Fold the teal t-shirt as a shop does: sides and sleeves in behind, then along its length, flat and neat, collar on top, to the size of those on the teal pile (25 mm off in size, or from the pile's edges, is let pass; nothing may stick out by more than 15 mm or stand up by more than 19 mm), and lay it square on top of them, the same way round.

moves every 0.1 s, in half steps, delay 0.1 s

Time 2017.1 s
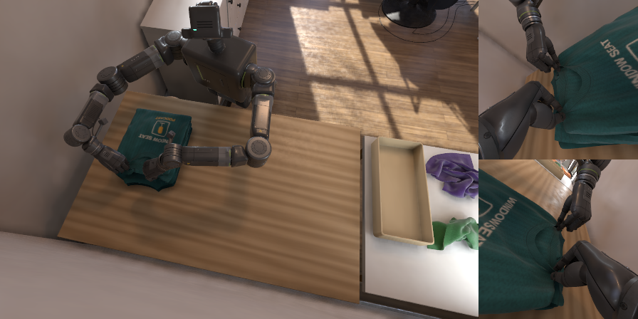C566 R374746350505600498588495452000t515538626i517552626m506543574r490540566l479539560e359709435 L411746342495600500600505507000t515462625i516447626m506456575r490460566l479461560e515706349

Rm500500497r500500497l501500497 Lt500494499i501503499
Rm500500497r500500497l501500497 Lt500492497i501508498m500500499l500500499
Rm500500497r500500497 Lt501489496i502512496m500500497r500500497l500500497
Rm500500497r500500497l500500498 Ll501500497
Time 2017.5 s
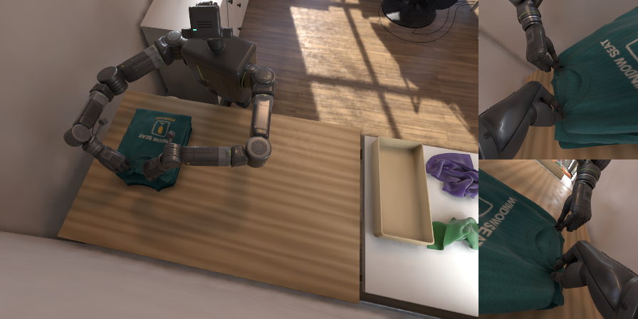C566 R374746350505600498588495452000t515538625i518552626m506544570r490540562l479539556e359709435 L411746342495600500600505507000t515460625i517447626m506456574r490460566l479461560e515706349

Rm500500497r500500497l500500498 Lm500500497r500500497
Rm500500497l500500498 Lt501487496i502511496m500500497r500500497l501499497
Rm500500497r500501497l500501498 Lm500500497
Lm500500497r500500497
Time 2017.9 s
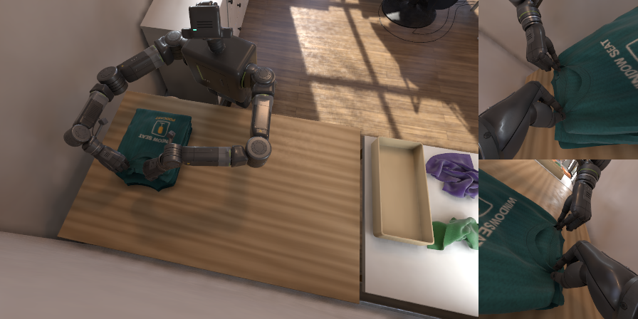C566 R374746350505600498588495452000t515538625i518552626m506544566r491540559l479539553e359709435 L411746342495600500600505507000t515461625i517449625m506456570r490460562l479461556e515706349

Rm500501498l500501499 Lt500486496m500500497r500500497l500500498
Rr499501499l500501499 Lm500500497l500500498
Rm500501499 Li501511496m500500497r500499498l500500498
Rr499501499l500501499 Lt501485496m500500497l500499498
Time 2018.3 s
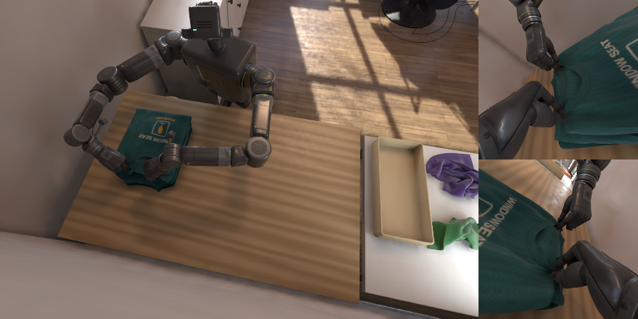C566 R374746350505600498588495452000t515538625i518552626m506545563r490541557l478541551e359709435 L411746342495600500600505507000t515461626i517450625m506456566r491460558l479460553e515706349

Rr500502499 Lr499499499
Lm500499498r499499499
Ll500499499
Lr500499499
Lr500499499
Lr500499499
hold
